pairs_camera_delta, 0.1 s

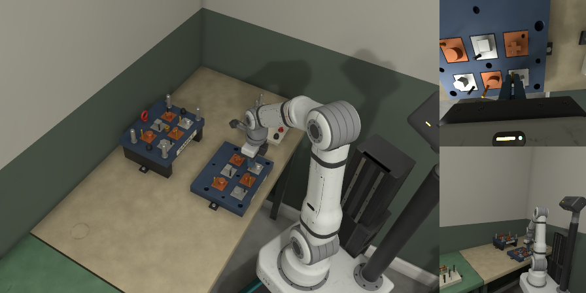R 112 58 1400, -4 67 75, 50 -63 59, 5. Base. Camera 1142, 4 -67 -74

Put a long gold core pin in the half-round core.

position x=+0 y=+0 z=+0 rotation rx=-0.4 ry=+0.1 rz=-0.1 grip=+13 | base forward=+0 left=+0 turn_left=+0.0
